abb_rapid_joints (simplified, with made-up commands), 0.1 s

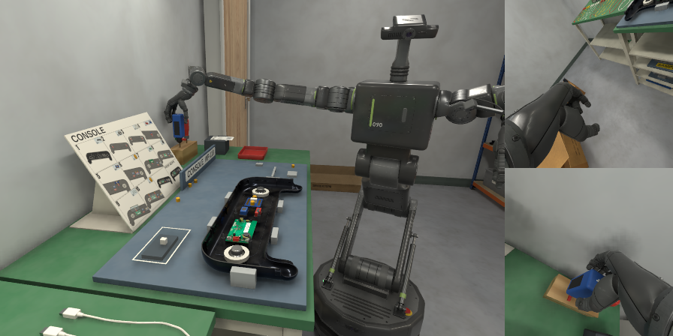R joints 107 76 -84 33 -122 70 -153, 369 -850 198, 0 0 -100, 33 -94 0, 63, tips 15 8 125, 21 86 126, 4 86 125, -12 87 122, -27 89 109. L joints -20 113 26 127 76 -55 58, 422 309 168, 0 0 -100, -100 0 0, 24, tips 15 -20 125, 15 -74 126, 6 -44 74, -10 -40 66, -21 -39 59. Torso joints 273. Base. Camera 1334 153 428, -80 -50 -32, -53 85 1
T_ROB_R: MoveAbsJ [107.3,75.6,-83.8,33.0,-121.6,70.5,-152.6], v10, fine, tool0;
T_ROB_R: g_MoveTo 63.4;
T_ROB_R: Set_thumb [14.8,7.6,124.6];
T_ROB_R: Set_index [21.2,86.0,125.6];
T_ROB_R: Set_middle [4.1,85.9,125.4];
T_ROB_R: Set_ring [-12.4,87.0,121.7];
T_ROB_R: Set_little [-27.3,88.8,108.9];
T_ROB_L: MoveAbsJ [-19.6,112.8,25.5,127.4,76.2,-54.8,58.1], v10, fine, tool0;
T_ROB_L: g_MoveTo 24.3;
T_ROB_L: Set_thumb [14.8,-19.6,124.6];
T_ROB_L: Set_index [14.9,-73.8,125.9];
T_ROB_L: Set_middle [6.5,-44.1,74.5];
T_ROB_L: Set_ring [-9.7,-39.8,65.7];
T_ROB_L: Set_little [-21.4,-39.2,59.5];
Set_torso [273.1];
Set_base [0.0,0.0,0.0];

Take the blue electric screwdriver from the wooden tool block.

T_ROB_R: MoveAbsJ [107.2,75.8,-83.8,33.6,-121.5,70.6,-152.3], v30, fine, tool0;
T_ROB_R: g_MoveTo 62.9;
T_ROB_R: Set_thumb [14.9,7.2,124.6];
T_ROB_R: Set_index [21.2,85.8,125.6];
T_ROB_R: Set_middle [4.0,85.9,125.4];
T_ROB_R: Set_ring [-12.4,86.8,121.7];
T_ROB_R: Set_little [-27.2,88.6,108.9];
T_ROB_L: MoveAbsJ [-19.6,112.8,25.5,127.3,76.1,-54.8,58.0], v10, fine, tool0;
T_ROB_L: g_MoveTo 24.5;
T_ROB_L: Set_thumb [14.9,-19.1,124.6];
T_ROB_L: Set_index [14.8,-73.9,125.9];
T_ROB_L: Set_middle [6.4,-44.0,74.5];
T_ROB_L: Set_ring [-9.8,-40.0,65.1];
T_ROB_L: Set_little [-21.3,-39.2,58.7];
